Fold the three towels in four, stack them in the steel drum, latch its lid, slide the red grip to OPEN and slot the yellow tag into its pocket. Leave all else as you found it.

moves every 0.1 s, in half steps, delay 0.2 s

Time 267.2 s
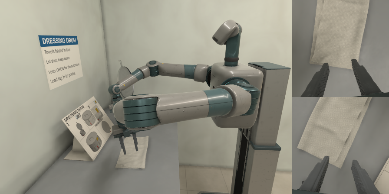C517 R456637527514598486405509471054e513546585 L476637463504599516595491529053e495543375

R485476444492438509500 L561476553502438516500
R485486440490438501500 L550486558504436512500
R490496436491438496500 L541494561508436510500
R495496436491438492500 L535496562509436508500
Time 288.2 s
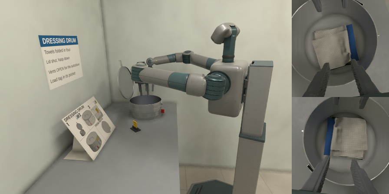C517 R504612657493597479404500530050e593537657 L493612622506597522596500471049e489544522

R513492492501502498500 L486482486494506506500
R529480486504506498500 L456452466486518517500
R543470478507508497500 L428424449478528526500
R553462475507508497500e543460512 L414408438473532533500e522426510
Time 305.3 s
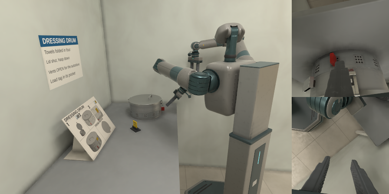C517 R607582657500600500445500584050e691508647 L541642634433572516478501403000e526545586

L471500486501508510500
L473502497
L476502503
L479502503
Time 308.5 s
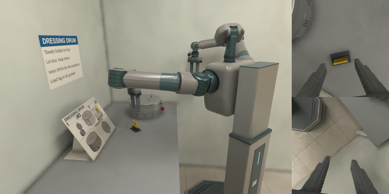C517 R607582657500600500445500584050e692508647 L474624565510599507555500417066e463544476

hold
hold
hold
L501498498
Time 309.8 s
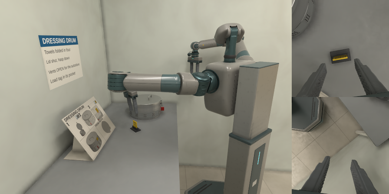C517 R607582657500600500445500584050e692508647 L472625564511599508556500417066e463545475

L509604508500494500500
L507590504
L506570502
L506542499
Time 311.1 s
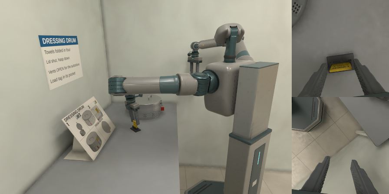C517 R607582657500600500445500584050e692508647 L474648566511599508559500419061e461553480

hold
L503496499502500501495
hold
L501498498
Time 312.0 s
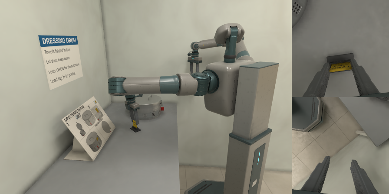C517 R607582657500600500445500584050e692508647 L474648566511599509559500419049e462553480

L503448499
L503414499
L503390499e504460491
L502374501
L506368506
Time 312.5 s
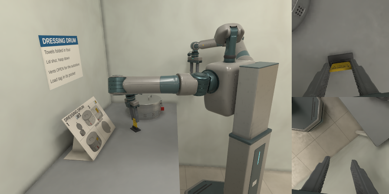C517 R607582657500600500445500584050e692508647 L474642566511599509559500419049e462551478

L519372522
L532384543
L547408570e503448579
L560432590e505452604
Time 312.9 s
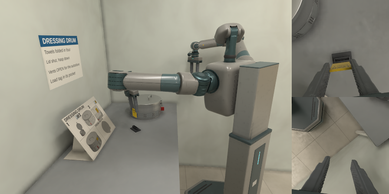C517 R607582657500600500445500584050e692508647 L475618568511599509559501419049e463541479

L570452604500502500500e509454619
L574466609e515462625
L574472612
L574472612500502500500
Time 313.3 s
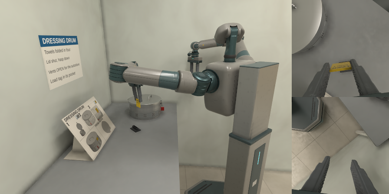C517 R607582657500600500445500584050e692508647 L485607583511599508559500419049e464533496

L574474612
L574474612
L573478611503502499500e544480621
L570480614
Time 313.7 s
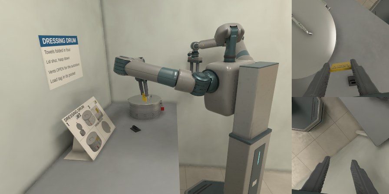C517 R607582657500600500445500584050e692508647 L497603602511599507558499419049e469529518

L568486615
L566492617
L564500617502502501500
L563506619
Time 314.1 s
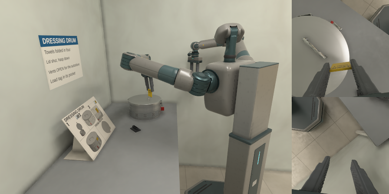C517 R607582657500600500445500584050e692508647 L507600619512599508557499418049e475527532

L560510619
L556516617502502501500e586524613
L545524612e589530608
L537534607
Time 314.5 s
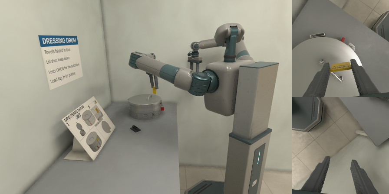C517 R607582657500600500445500584050e692508647 L519601642512599507556499417049e491529557

L525544599
L517548590
L507536562
hold
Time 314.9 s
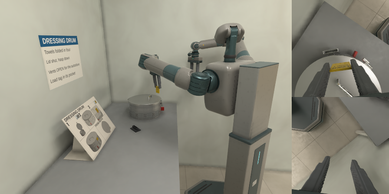C517 R607582657500600500445500584050e692508647 L525607660512599507556499417049e506536573

hold
hold
hold
hold
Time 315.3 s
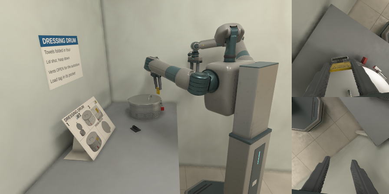C517 R607582657500600500445500584050e692508647 L526611667511599508556500417049e509539576

hold
hold
L499498494
hold
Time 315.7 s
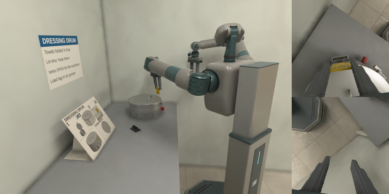C517 R607582657500600500445500584050e692508647 L526611667511599508556500417049e509539576

hold
hold
hold
L504516501499500512500
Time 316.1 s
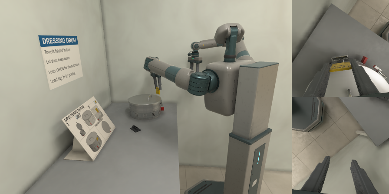C517 R607582657500600500445500584050e692508647 L526611666511599508556500417049e509539576

L508532506501498524500
L512544511501496534500
L511544512500496536500
L509540508500496529500
L507536504499498519500
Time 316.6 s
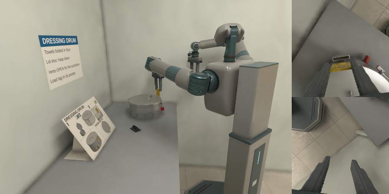C517 R607582657500600500445500584050e692508647 L527615668501600508556506418049e513539578

L503530499501498510500
L499524497
L501514498
L506506499
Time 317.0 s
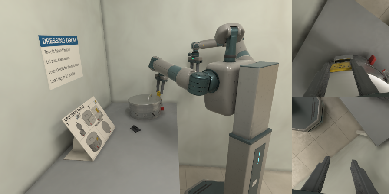C517 R607582657500600500445500584050e692508647 L528622669487599507557514419049e518541582

L509504501
L509504501
L509504497
L508504491502500497500
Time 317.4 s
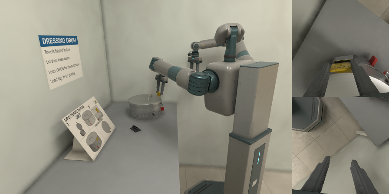C517 R607582657500600500445500584050e692508647 L528623670486599507557514419049e519541582

L506502487
L506500487503500495500
L502500489498500489500
L496500495494500484500
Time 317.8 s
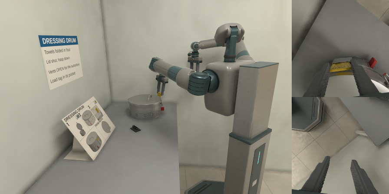C517 R607582657500600500445500584050e692508647 L530625669487599508557514419049e518541582

L491502499488500478500
L488506499489498476500
L486510496499500473500
L484514492511500473500
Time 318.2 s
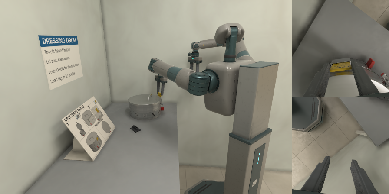C517 R607582657500600500445500584050e692508647 L529625669496600504558505418049e518546583

L485520490514500478500
L488526492
L493524496
hold
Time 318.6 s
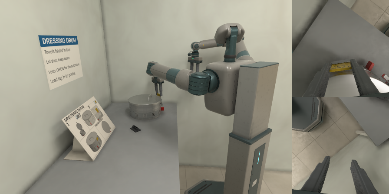C517 R607582657500600500445500584050e692508647 L527627668510599507558500419049e511549579

hold
hold
hold
L499498494500500500500
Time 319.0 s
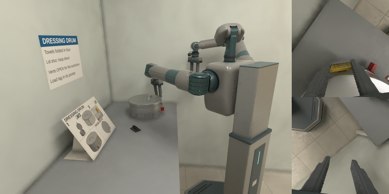C517 R608582657500600500445500584050e692508647 L526631668511599508558500419049e510551578

hold
L499498494
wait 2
L499496494500500500519
hold
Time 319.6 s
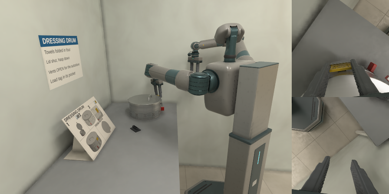C517 R607582657500600500445500584050e692508647 L526631668511599509558500419049e510551578

hold
hold
L499482497
L499452497
L503420495
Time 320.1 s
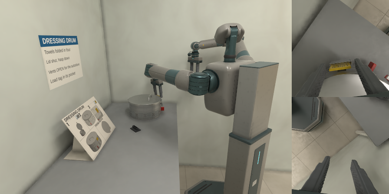C517 R607582657500600500445500584050e692508647 L526630668511599508558500419068e510550578

L509398494
L520386492
L529378493
L529396493e524442504
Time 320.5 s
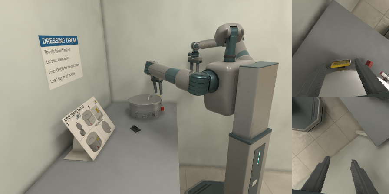C517 R607582657500600500445500584050e692508647 L527618668511599509558500419068e510542577

L519434493
L509470494
hold
hold
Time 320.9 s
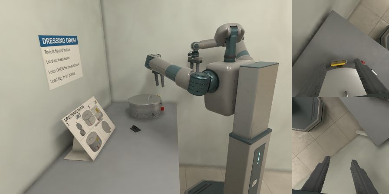C517 R608582657500600500445500584050e692508647 L531602667511599509558500419068e512534577

hold
hold
hold
hold
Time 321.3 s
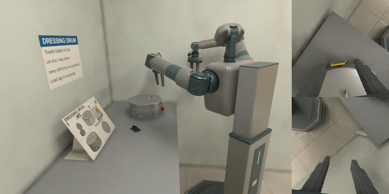C517 R607582657500600500445500584050e692508647 L531602667511599508558500419068e512534577

hold
hold
hold
hold
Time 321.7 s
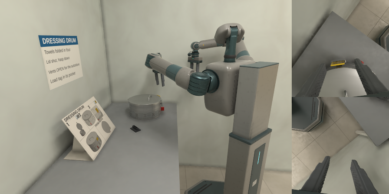C517 R607582657500600500445500584050e692508647 L531602667511599508558500419068e512534577

hold
hold
hold
hold
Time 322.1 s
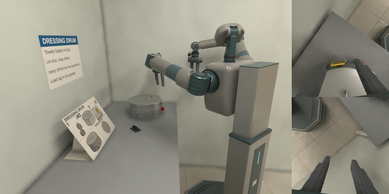C517 R607582657500600500445500584050e692508647 L531602667511599508558500419068e512534577

done
